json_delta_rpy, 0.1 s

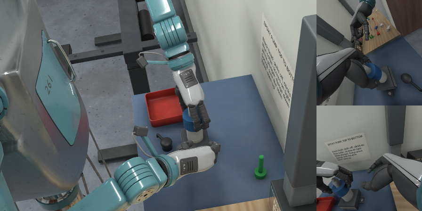R 408 -108 172, 22 79 -57, 97 -26 0, 20, tips 15 22 125, 16 71 125, 6 44 74. L 406 17 131, -1 1 -100, -33 94 1, 58, tips 15 -10 124, 21 -83 125, 4 -84 125. Camera 337 -719 955, -1 70 -72, 98 -12 -13

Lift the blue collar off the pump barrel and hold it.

{"left": {"rotation": {"roll": 0.0, "pitch": -0.2, "yaw": -4.4}, "grip": 0.61}}
